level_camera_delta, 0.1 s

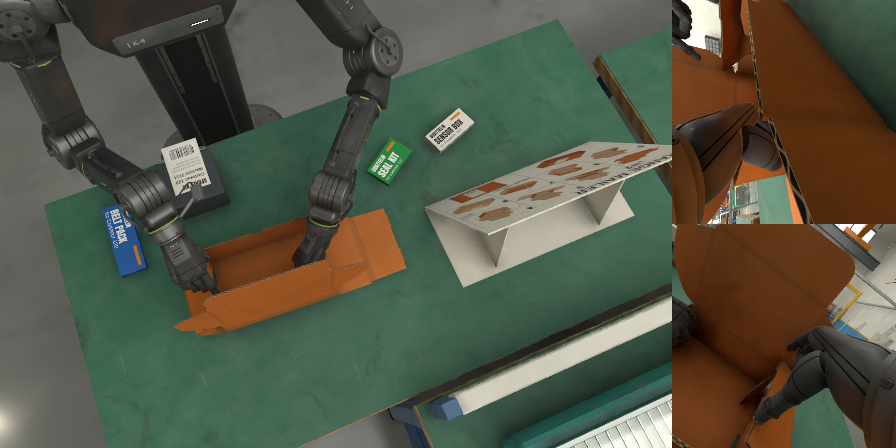R -227 996 209, 29 93 -24, 38 -34 -86, 61, tips 13 -12 103, 13 88 104, 5 37 63, -8 34 56, -18 33 51. L -34 1112 245, 32 84 -44, 80 0 60, 0, tips 14 -31 104, 17 -40 103, 4 -41 103, -10 -42 100, -23 -47 91. Base. Camera 1927, 0 95 30, 100 0 0

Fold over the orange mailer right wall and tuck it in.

R527512506509501504501t502501500i500501500m500500500l501500500 L501516501502500500500t503472486i500511494m500504498r500500500l500500500 B500500500
